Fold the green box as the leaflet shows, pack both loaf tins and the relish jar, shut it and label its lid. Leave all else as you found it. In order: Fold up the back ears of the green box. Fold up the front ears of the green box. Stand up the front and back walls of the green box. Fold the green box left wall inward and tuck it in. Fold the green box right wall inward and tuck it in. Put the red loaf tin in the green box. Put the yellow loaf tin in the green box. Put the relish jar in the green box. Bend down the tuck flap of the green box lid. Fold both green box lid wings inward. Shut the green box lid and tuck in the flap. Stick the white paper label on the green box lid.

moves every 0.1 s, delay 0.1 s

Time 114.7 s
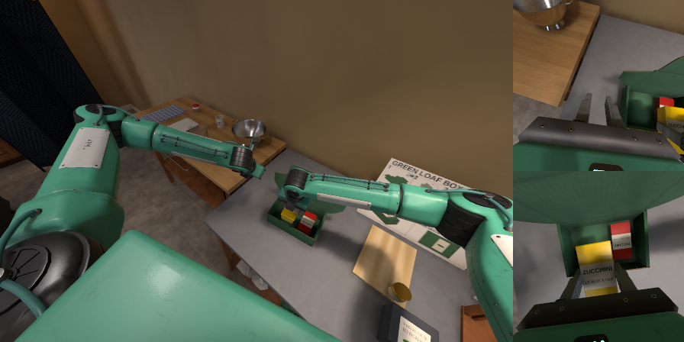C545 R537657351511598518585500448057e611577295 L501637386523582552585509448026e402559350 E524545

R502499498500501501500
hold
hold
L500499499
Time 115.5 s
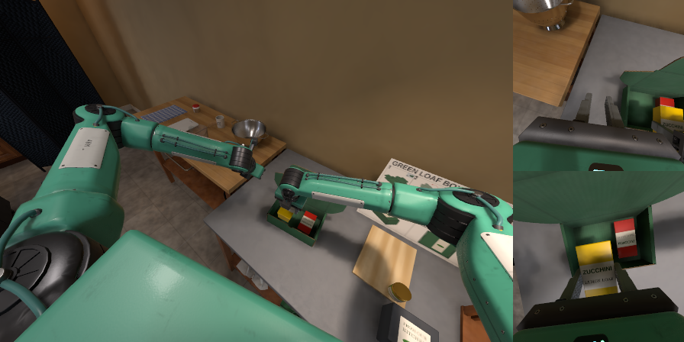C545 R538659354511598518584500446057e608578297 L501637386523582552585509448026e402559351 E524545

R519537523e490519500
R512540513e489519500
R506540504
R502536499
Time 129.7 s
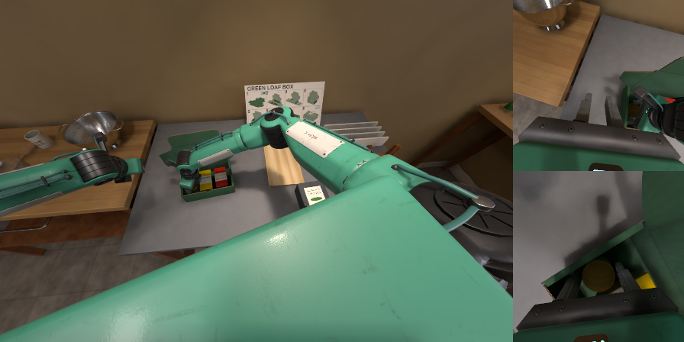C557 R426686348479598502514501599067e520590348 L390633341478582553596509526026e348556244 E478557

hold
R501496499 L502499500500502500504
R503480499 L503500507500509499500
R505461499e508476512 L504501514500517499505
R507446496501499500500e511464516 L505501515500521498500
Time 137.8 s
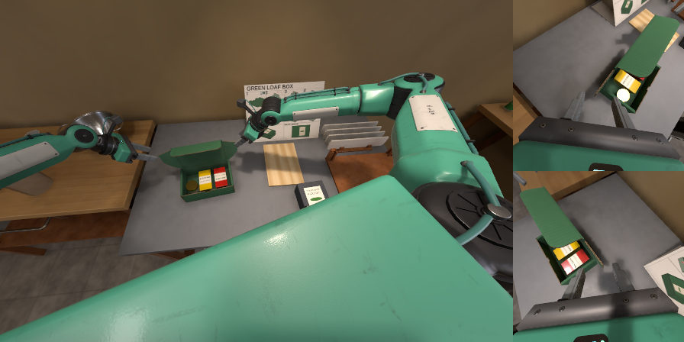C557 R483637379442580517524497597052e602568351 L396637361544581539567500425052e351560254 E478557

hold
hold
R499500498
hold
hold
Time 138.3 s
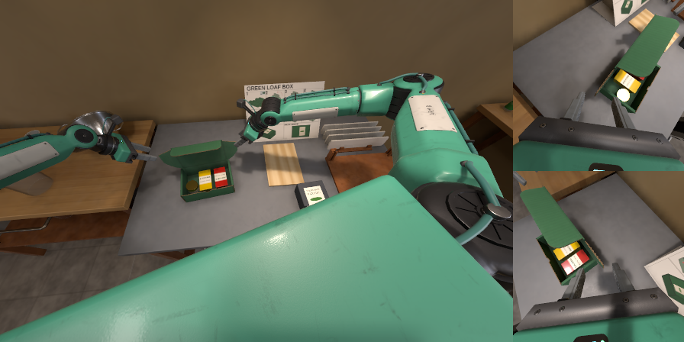C557 R482637379442580517524497597052e602568352 L396637361544581539567500425052e351560254 E478557

hold
R492511500 L509511505501500500500
R484523503 L516523511502500500500
R480530505 L520531515502500500500e513518523
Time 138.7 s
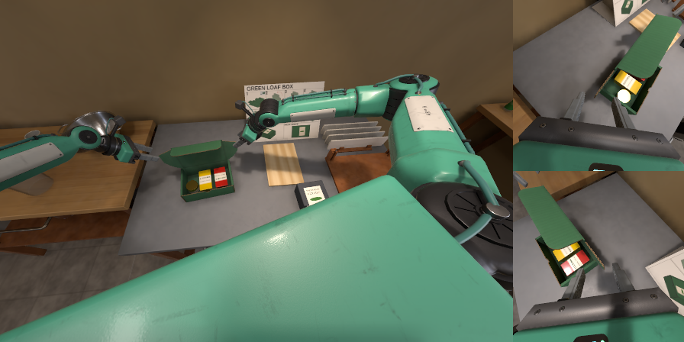C557 R480640380442580517524497597052e600569353 L398640362544581540566501425052e351562255 E478557

R481528505500501500494 L517528514502500501494e513515522
R489517496 L513517503502500501500e507507512
R498505489 L509505491501500500494
R502498485501500500494 L507497486
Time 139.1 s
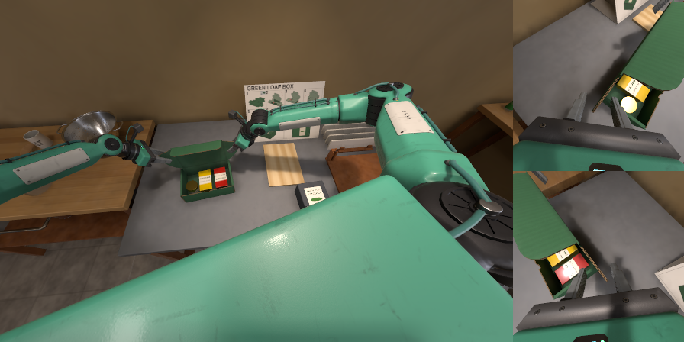C557 R474650379442580517525498597046e592575354 L404650365543580541566503425040e356567261 E478557

R500498486 L507498487500500500494
R499499491500500500494 L504500493
R499500497 L502500498500500500494
R500500499500500500494
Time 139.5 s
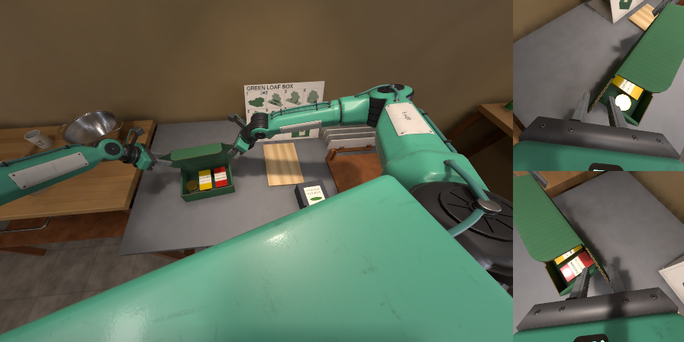C557 R474649376442580517525497597034e593576354 L406649363543580542566503425028e354566260 E478557

L501499499500500500494
R501499498500500500494
L501499498500500500494
R500499499500500500494
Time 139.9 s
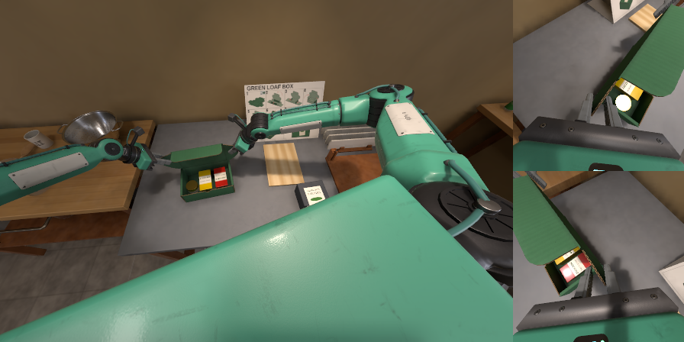C557 R474650376442580517525497597023e593576354 L406649362544580542566503425016e354565260 E478557

L500499499500500500494
R500499499500500500494
L500499499500500500497
R501499499500500500497
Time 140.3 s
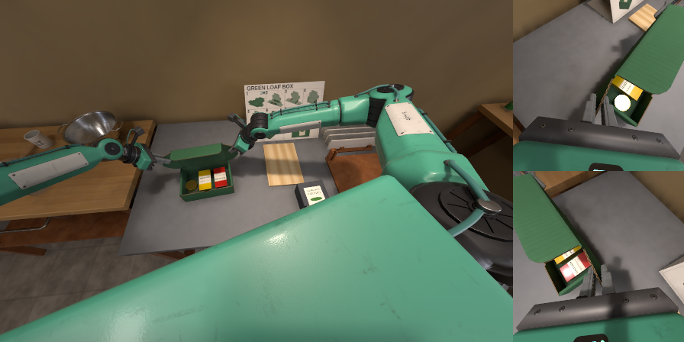C557 R474650376442580517524497597011e593576354 L406649362544580541566502425007e354566260 E478557

L500499499501499501497
R501499499501500500497
hold
R502499500500501500500
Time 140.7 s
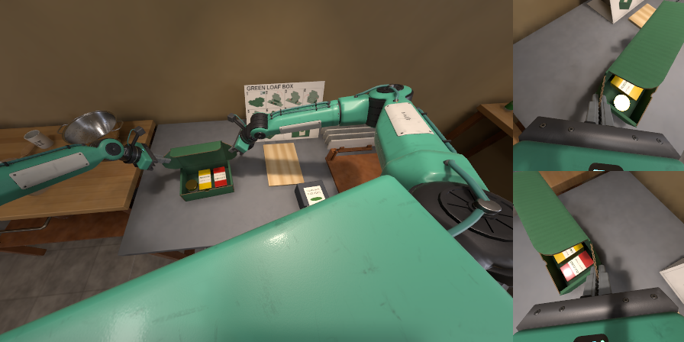C557 R473650376442580517524497597003e592576354 L406649363543580542566504425003e354565260 E478557

R502499500500501500497
hold
hold
R501500496500508500504e501514496 L500500497500493500500e501490503
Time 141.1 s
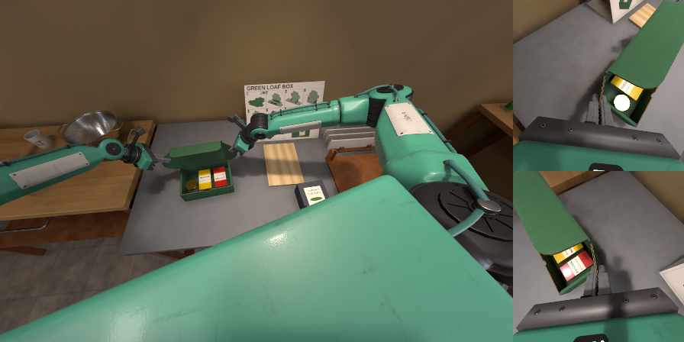C557 R473650376442580517523496597002e593576354 L406649363543580542566504425002e354565260 E478557

R500500494500515501500e501526492 L502500495501486500500
R500500492500518501500e499527492 L503501493501482500500
R499501493500517501500 L503501493501482499500
R499501494500517501500 L503501493501483499500e502488505
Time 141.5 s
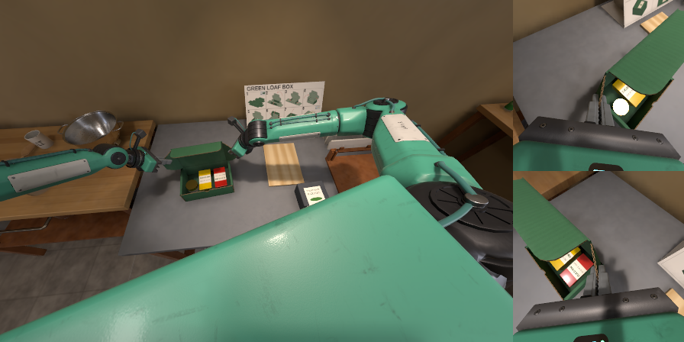C557 R473650374445579529542496591002e593585351 L408650361535579550579504439002e354558262 E478557

R498501494500516501500e494510500 L504501494501484499500e498508496
R498501494500516501500e489516498 L505501494501484499500e494527488
R498501494501516501500 L505501494501484499500e495535486
R498501493501516501500 L505501494501484499500e497533488
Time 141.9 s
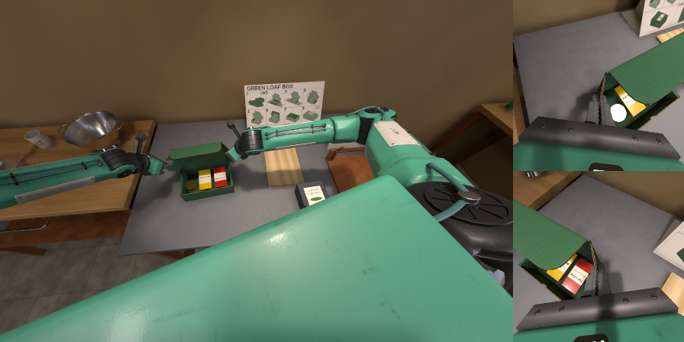C557 R472650372452577542562495578002e591591350 L409650360523577559591505458002e354559260 E478557

R497503491502519502500 L508503493503480499500e500536490
R495504488505527504500 L511505491506473498500e505547491
R493506485507533507500 L514506490510467497500e511554495
R492507485509534509500 L514507491513465496500e518555502
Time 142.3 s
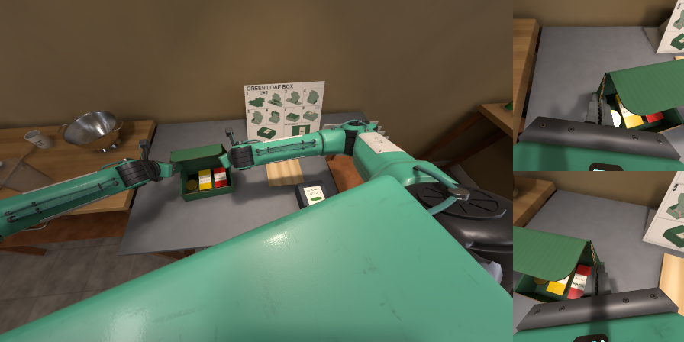C557 R470651368466571561585495553002e582601348 L412651357502572569600505492003e353576254 E478557

R492509485511531510500 L514508491515469496500e523556502
R495511486515522511500 L512511490518478497500e522554493
R498513485518513510500 L510513489520487499500e519546487
R501515486520505507500 L508515488521494502500e515537484
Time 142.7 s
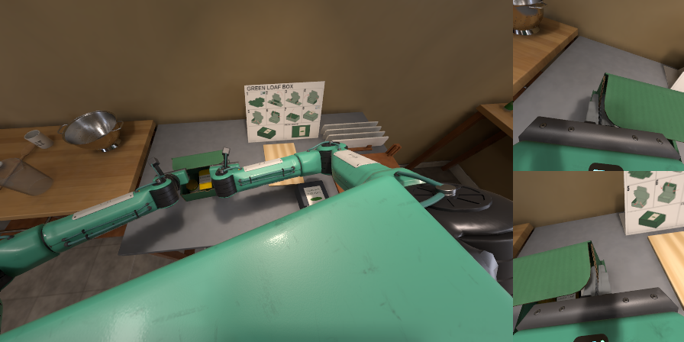C557 R468654363485553584599503516002e567617341 L417654353475553581595497532003e361598253 E478557

R502515487519501505500 L506515489519499504500e512528485
R503513489517497503500 L504514490516502506500e509520488
R503511492514496501500 L503512492513504507500e506513491
R503509494511495499500 L502511493509505507500
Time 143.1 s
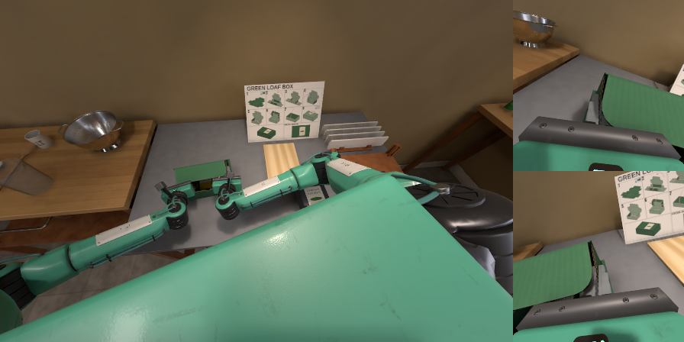C557 R469660359483527595599506516002e564624335 L418659349471527592595494531003e366611246 E478557

R502507495508495498500 L502509495506505506500
R502504496505496499500 L502506496503503504500
hold
hold
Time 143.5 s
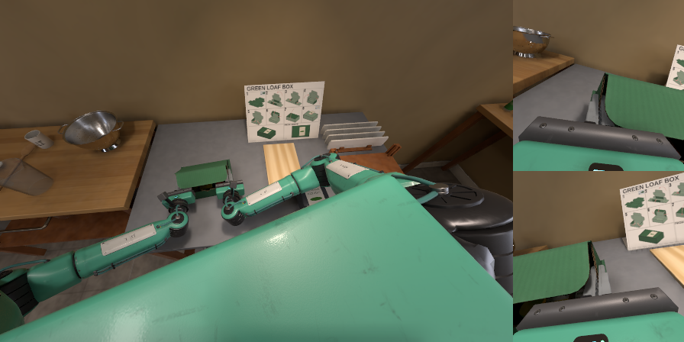C557 R470663358479516596598502521002e564625334 L418662348475516596597497526002e367614243 E478557

R500499498498499500516
hold
hold
hold
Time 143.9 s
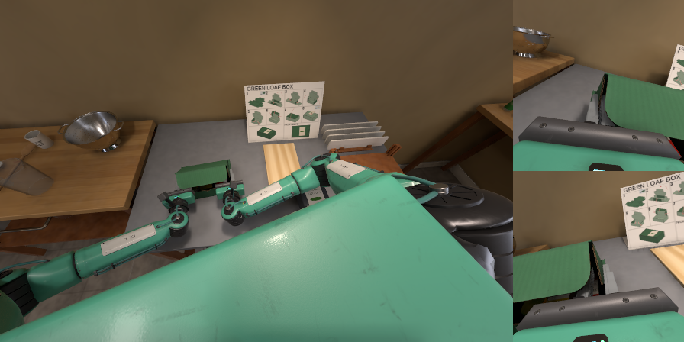C557 R470663357478517596598502522018e564625334 L418662348475516596597497526002e367614243 E478557

R501500500
R506501483493500498500
R514502459482500496500e511506493
R530500459478500495500e527500496
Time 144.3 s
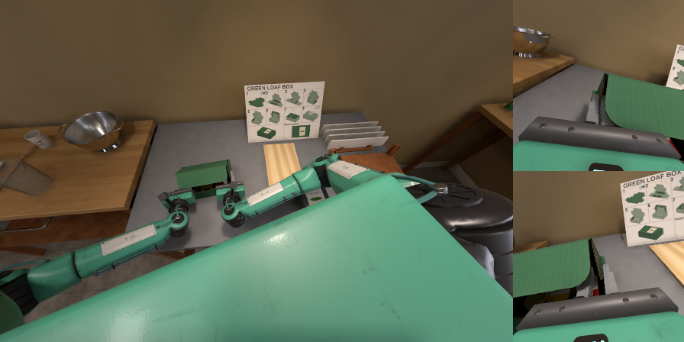C557 R471663353479524595598502521018e566625334 L418662348475516596597497526002e367614243 E478557

R547499479479499494506e545489502
R547492496483493491500e553474511
R535484501485485488506e548462518
R516479500487478485500e535457522
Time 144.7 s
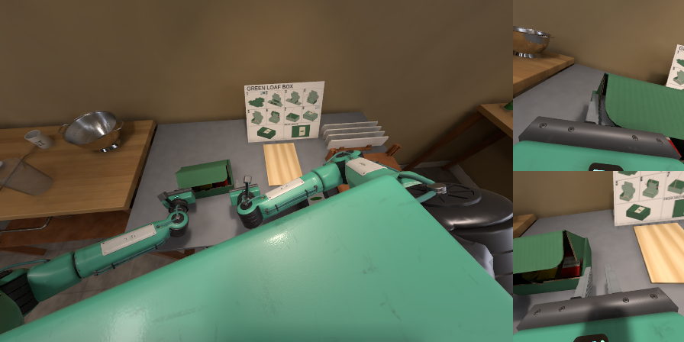C557 R487661345477552582596498528031e581621334 L418662348475516596597497526002e366614243 E478557

R502480498487475484507e520457524
R491480496487474483500
R485481496488474483506
R479480497488473484500
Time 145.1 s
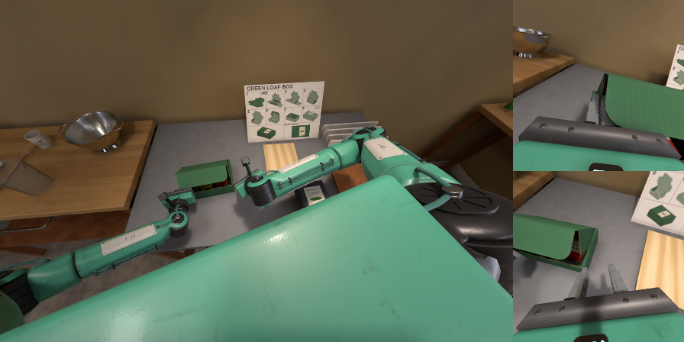C557 R487653344466572560578485561044e591604344 L418662348475516595597497526002e366614243 E478557

R475481497487474484507e478461526
R472482497487474483500
R469482497488474483507
R466483499487474484500
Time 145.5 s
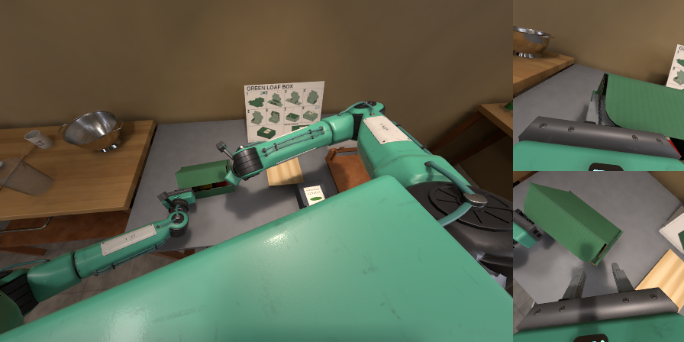C557 R476646343468589533544483588058e582589354 L418662348475516595597497526002e366614243 E478557

R465485500487474484506
R464487502487474484500
R463489503488473483506
R459491507488474484500
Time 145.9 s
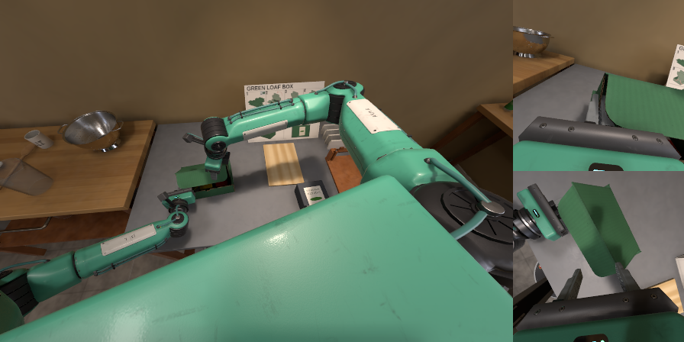C557 R461640344483598507505494600070e563577360 L418662348475516596597497526002e366614243 E478557

R454493511488476485500
R465496509492483490500
R485498504
hold
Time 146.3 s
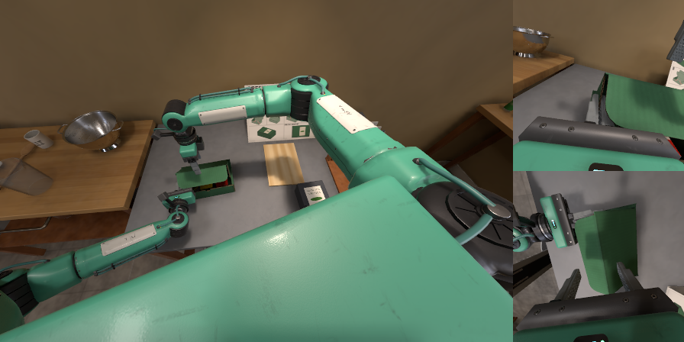C557 R446638348502600490476510597069e538573359 L419662348475516596597497525002e367614243 E478557

hold
R502500500500500500500
hold
R501506500
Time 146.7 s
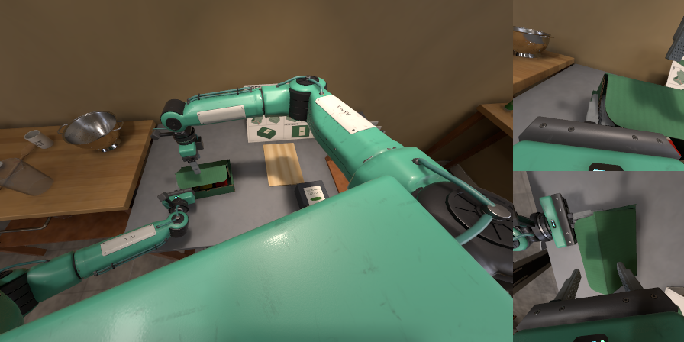C557 R445638348502600491476510597069e536573359 L418662348475516596597497526002e366614243 E478557

R502525501502501501500e499509498
R503540502503501501500
R502538501
R502525501 L502501499498500500516
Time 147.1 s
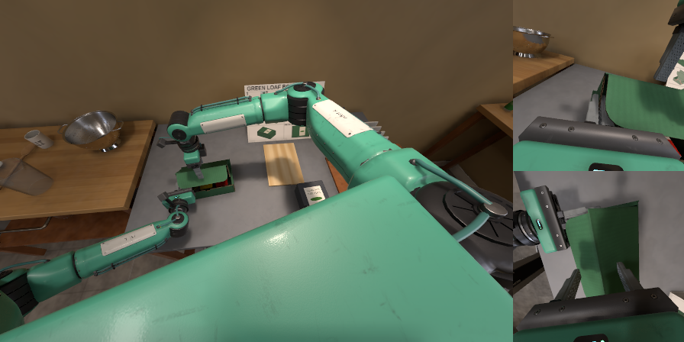C557 R446650348502600493477507597069e536577358 L418662348475516596597497526002e367614243 E478557

R501512500
R502503499
R501501499 L502498500
L503499494497500500500
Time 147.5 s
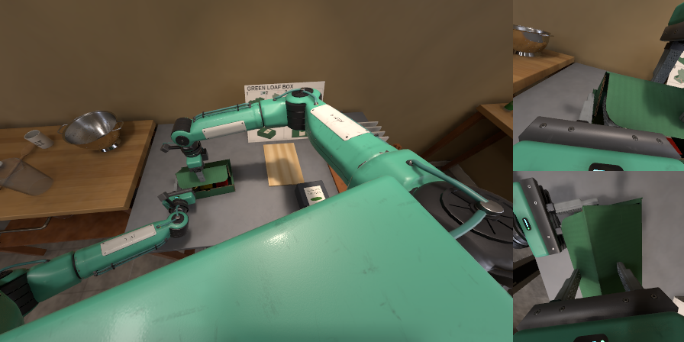C557 R446654349502600493477507597070e536580357 L419662347475517595597498526018e367614243 E478557

L506500474489500498500e491491491
L504500457481500496500e482483482
L488499456480500495500e476474476
R501501499504500501494 L472496466482500496500e473466475
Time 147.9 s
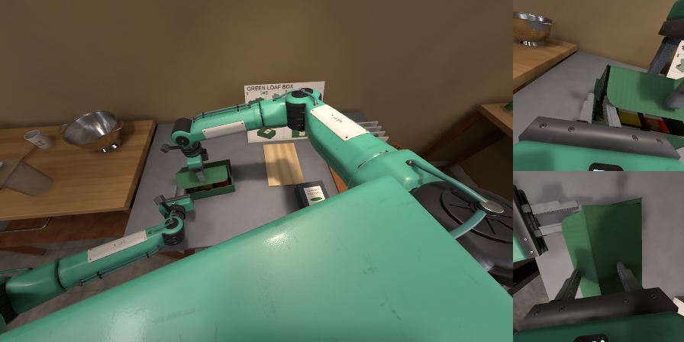C557 R446654349502600493477507597070e536580357 L419663336476535591597499526018e363610239 E478557

R501505500513500503500 L463484479487500497500e473460475
R501508502521500505500 L465471487492500498500e476460476
R502509502523500505494 L472459492e481463479
R502509502522500505500 L478452494
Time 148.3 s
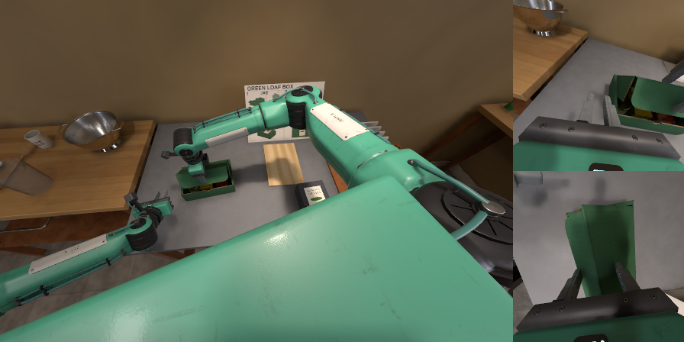C557 R446657349497599513477486596058e536579357 L405655328478550584597499526018e352595228 E478557

R502511499521500505494 L481449495
R502512497519500505500 L484455496
R502513495513500503496 L491474498
R503513495508500502500 L498491499
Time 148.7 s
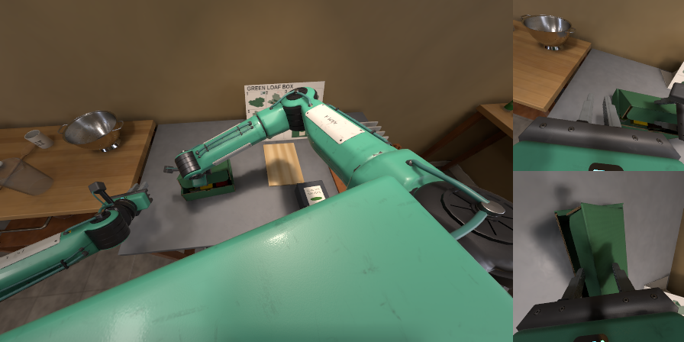C557 R446661349490591541479458588049e534580357 L397635326478550584597499526018e347582219 E478557

R503513494505500501500
R503512493499500499523
R504507489485500496500
R505504486475500494500e508501502
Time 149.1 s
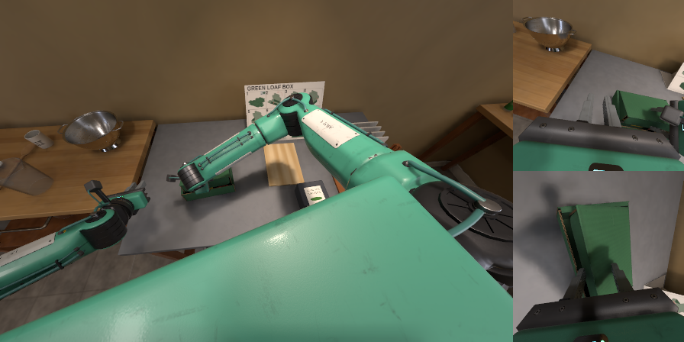C557 R447666346490590543479456587049e533584355 L397635326478550584596499526018e346580218 E478557

R504504487475500495500e507502501
R503506489480500496500
R503508491482500496500
R502509493483500497500
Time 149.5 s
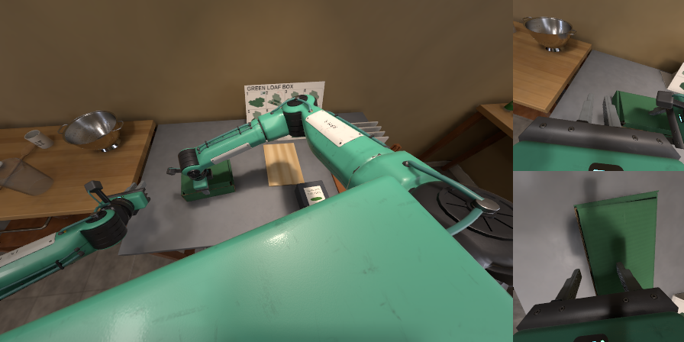C557 R448668341497599512477487596072e535585355 L397635326478550584596499526018e346580218 E478557

R502511494484501497500 L501499500
R502511495487500497500
R502507497493500498500
hold
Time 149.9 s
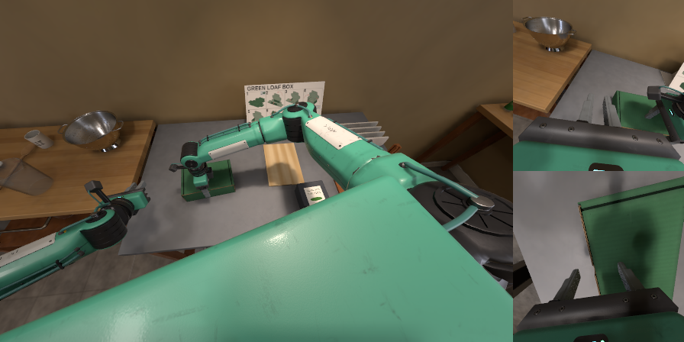C557 R448672340502600492477508597072e535590354 L397635326478550584596499526018e346580217 E478557

R502502498499500500500
hold
hold
R508481500500500500500 L500505507493506502500
R518463503502499501495e519477512 L499511514487512504503
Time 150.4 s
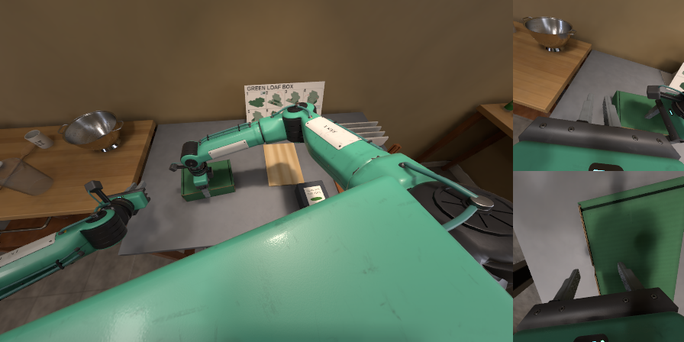C557 R448672340501600492477508597072e536590354 L397635326478551584597499525018e346580218 E478557

R534467512507497503500 L499511515484515505500
R549486517511495505495 L500511512484515505500
R557497520515494507500 L500510510484515505500e498480521
R558498521518493509495 L500509509484515505500
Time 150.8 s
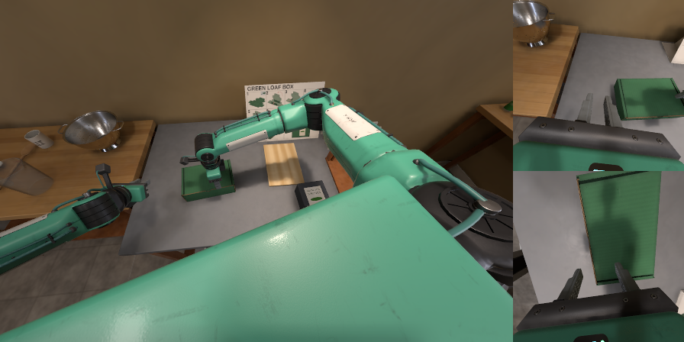C557 R463662345496600504472495596062e550582359 L396641332491567573599509504021e346575223 E478557

R557497521519493509500 L499508509484515505500
R556497520519493509495 L498510509483515505503
R555497520518492509500e567493486 L498510509483515505500
R556497520518492509495e569493480 L499509509484515505503
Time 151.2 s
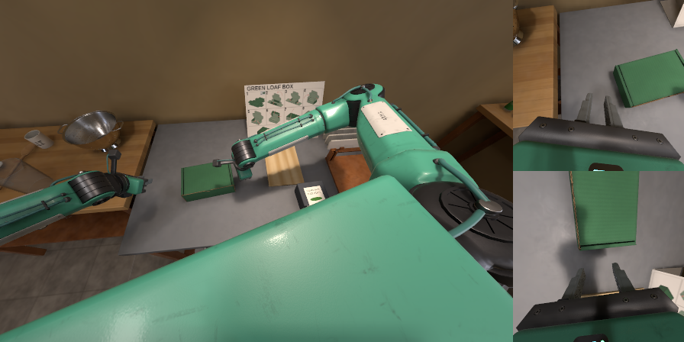C557 R486661354481594529465466587052e578578358 L395645336500583556597514479024e345567233 E478557

R556497520519493509500e570496473 L499508508484515504500
R556497519519493509495e569497466 L498509507484515504500
R556496520520493509500e569495460 L497508508484515505500
R556495520520492509495e564493455 L497509508483515505503
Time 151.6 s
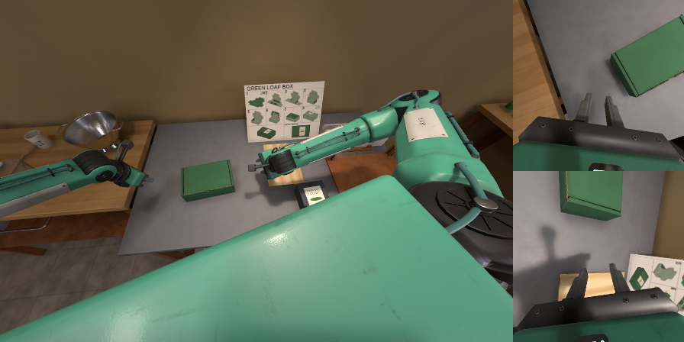C557 R509659362465579550463439570042e608576347 L393649340505593535589512456026e348560245 E478557

R555495519519493509500e557492453 L497508508484515505500
R556494519518493509497 L496509508484515505500
R555494517516494508500 L495510510484515505500
R553495515513495506500 L494510512485515505500
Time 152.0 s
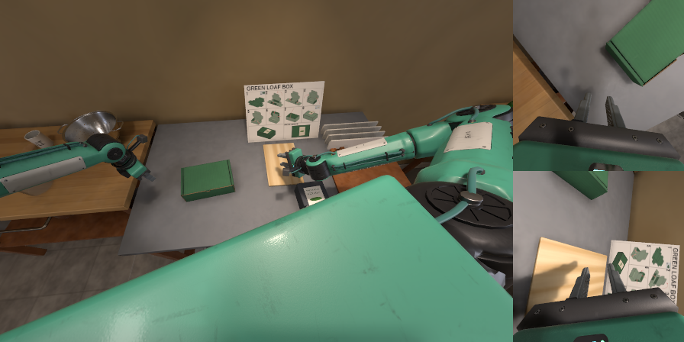C557 R532657370450559563466419548034e632573327 L391653344503599512576505436029e353558260 E478557

R533497509508496503500 L496506508491509503500
R511498503 L498502502496503501500
R499498500
hold
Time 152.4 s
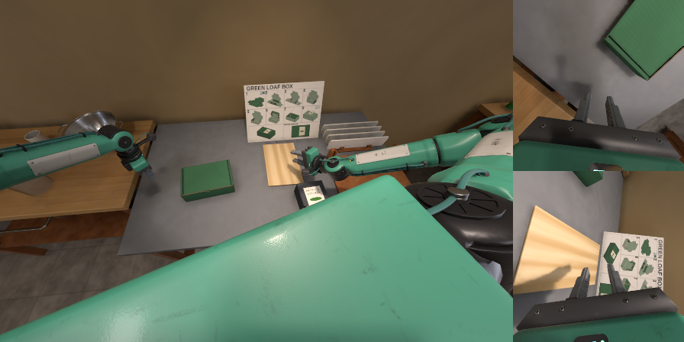C557 R543656374445551566467414539034e641569316 L390655347500600499569499427029e358560269 E478557

L499499498501500500500
hold
R500499499
R499498500500501501500
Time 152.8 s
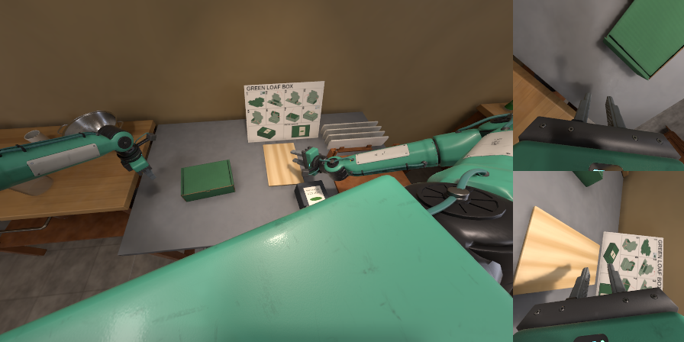C557 R543656374445551566467414539034e641569316 L390655347500600500569500427029e358560269 E478557

hold
hold
hold
hold
B499502496
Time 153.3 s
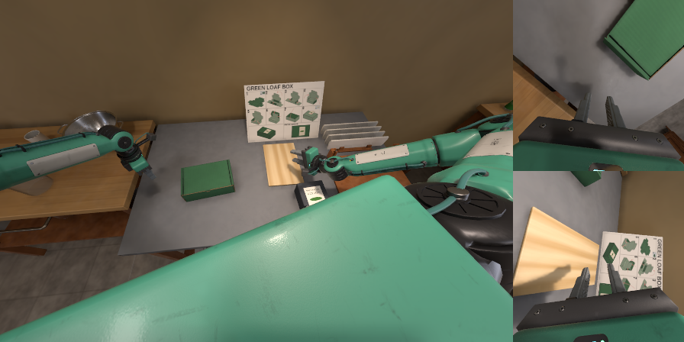C557 R543656374445550567468414539034e641569316 L390655347500600500569500427029e359560269 E478557

B496509486
B491519472
L499499497 B486529458
B482538446
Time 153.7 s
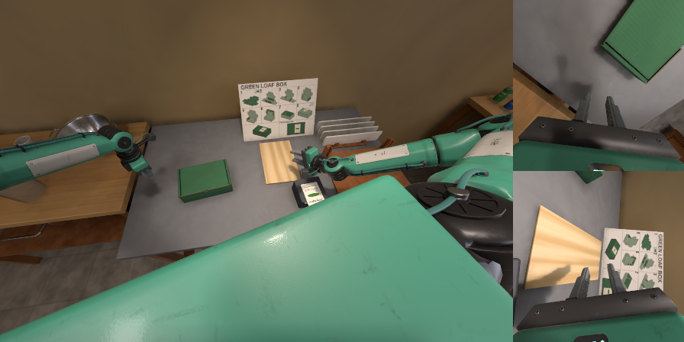C557 R543657373445551566468414540034e640569318 L389655346500600499569499427029e358560266 E478557

B480544436
B478549429
B477551425
B477552425
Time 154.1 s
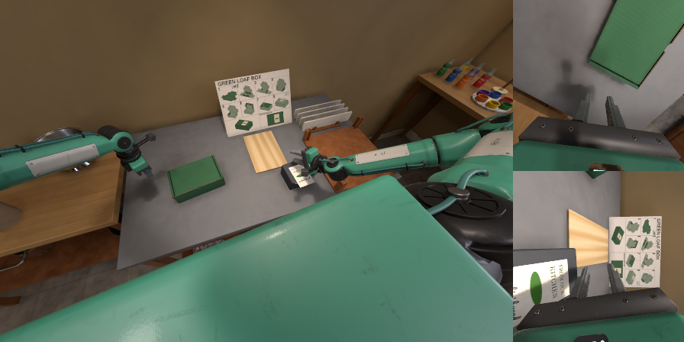C557 R543656374445550567468414539034e640569322 L390655347500600500569500427029e359560268 E478557

B479550427
B480546433
B482539442
B485531454
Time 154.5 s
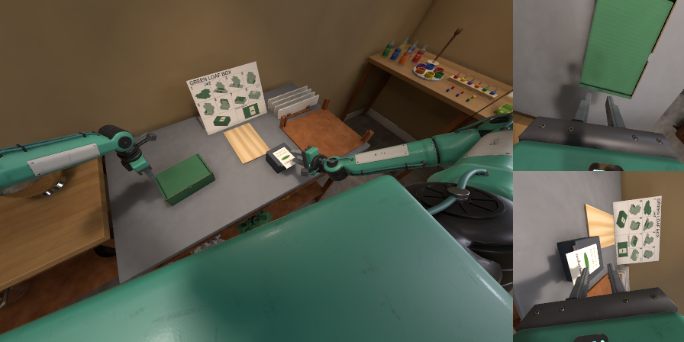C557 R543656375445550567468414539034e641569322 L390655348500600500569500427029e359560269 E478557

B490521468
B495511483
hold
hold
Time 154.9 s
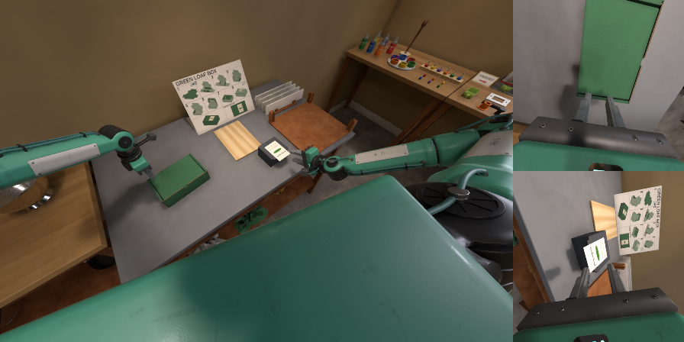C557 R543656375445550567468414539034e642569318 L390655348500600500569500427029e359560271 E478557

hold
hold
hold
hold
